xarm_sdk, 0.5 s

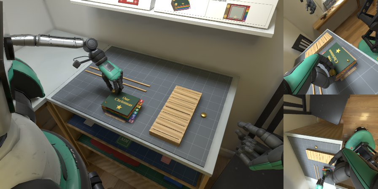R 499 -152 237, 18 97 -13, 1 -13 -99, 6, tips 15 32 124, 15 63 126, 7 44 74, -10 40 66, -21 39 60. L 379 365 70, 0 0 -100, -32 95 0, 16, tips 15 -32 124, 24 -64 125, 6 -62 125, -10 -40 63, -21 -39 57. Base. Camera 142 -237 667, 38 59 -71, 81 -59 -6
right.set_servo_cartesian([499.3, -151.9, 237.3, -97.4, -2.0, -10.5])
right.set_gripper_position(55)
right.move_thumb(15.0, 32.0, 123.9)
right.move_index(15.2, 62.6, 125.6)
right.move_middle(6.6, 43.8, 74.1)
right.move_ring(-9.7, 40.2, 65.8)
right.move_little(-21.1, 38.8, 59.9)
left.set_servo_cartesian([379.0, 364.5, 70.3, 179.9, 0.1, -161.1])
left.set_gripper_position(140)
left.move_thumb(15.1, -32.3, 123.9)
left.move_index(23.6, -63.9, 125.4)
left.move_middle(6.3, -62.4, 124.9)
left.move_ring(-9.6, -40.2, 63.3)
left.move_little(-21.2, -39.4, 56.9)
base.move(0.0, 0.0, 0.0)

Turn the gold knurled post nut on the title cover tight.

right.set_servo_cartesian([499.8, -152.2, 237.2, -97.4, -2.0, -10.5])
right.set_gripper_position(57)
right.move_thumb(15.1, 32.4, 124.0)
right.move_index(15.2, 62.1, 125.4)
right.move_middle(6.6, 43.9, 74.2)
right.move_ring(-9.7, 40.2, 65.4)
right.move_little(-20.8, 38.7, 59.9)
left.set_servo_cartesian([380.0, 363.5, 70.0, 180.2, 0.0, -225.4])
left.set_gripper_position(9)
left.move_thumb(16.1, -40.9, 121.1)
left.move_index(23.3, -58.7, 123.5)
left.move_middle(6.3, -59.5, 123.9)
left.move_ring(-9.6, -40.2, 58.5)
left.move_little(-20.8, -40.2, 53.6)
base.move(0.0, -0.1, 0.0)
